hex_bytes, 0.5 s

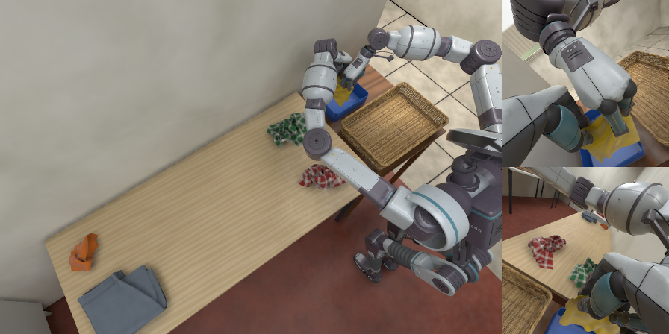R 445 1257 1041, 0 100 0, -83 0 -56, 0, tips 22 43 154, 31 63 155, 5 64 154. L 398 1254 1115, -1 100 0, -83 -1 -55, 0, tips 22 -43 154, 30 -63 155, 6 -63 154. Base. Camera 1500, -3 90 43, 100 4 0

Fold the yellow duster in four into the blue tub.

800800800800800800FFF800800800800800800800800800800800800800800800FFF8008008008008008008008008008125647FC
